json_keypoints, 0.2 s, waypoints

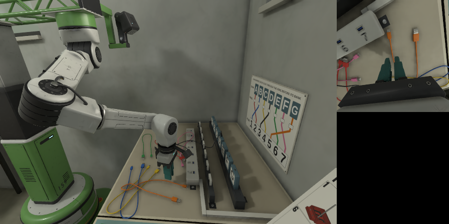R 681 -180 44, 0 0 -100, -28 -96 0, 13. Base. Camera 751 -680 514, -10 93 -36, 99 9 -6
{"arm": {"points": [680.8, -180.0, 163.9, 685.5, -163.9, 44.0, 676.1, -195.9, 43.9]}, "base": [0.0, 0.0, 0.000]}

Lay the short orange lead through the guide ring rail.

{"arm": {"points": [678.3, -178.4, 135.6, 682.9, -162.3, 15.6, 673.7, -194.4, 15.6]}, "base": [0.2, 0.1, 0.000]}
